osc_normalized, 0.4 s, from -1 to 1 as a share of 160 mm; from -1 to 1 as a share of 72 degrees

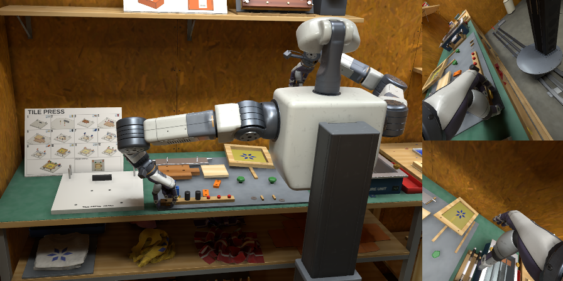R 613 -125 405, 0 0 -100, 100 0 0, 96, tips 15 -12 123, 21 106 124, 4 106 125, -13 107 122, -28 104 102. L 380 443 27, 0 1 -100, 1 100 1, 22, tips 15 -21 125, 15 -72 125, 6 -43 74, -10 -40 66, -21 -39 60. Base. Camera -1130 549 869, 92 -17 -36, -17 -99 4

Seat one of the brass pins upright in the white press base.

[0.000, 0.000, 0.000, 0.000, 0.000, 0.000, -1.00, 0.000, 0.000, 0.000, 0.000, 0.000, 0.000, 0.000, 0.000, 0.000, 0.000, 0.000, 0.000, 0.000, 0.000, 0.000, 0.067, 0.043, 0.021, 0.000, 0.000, 0.000, 0.55, 0.000, 0.000, 0.000, 0.000, 0.000, 0.000, 0.000, 0.000, 0.000, 0.000, 0.000, 0.000, 0.000, 0.000, 0.000, 0.000, 0.000, 0.000]
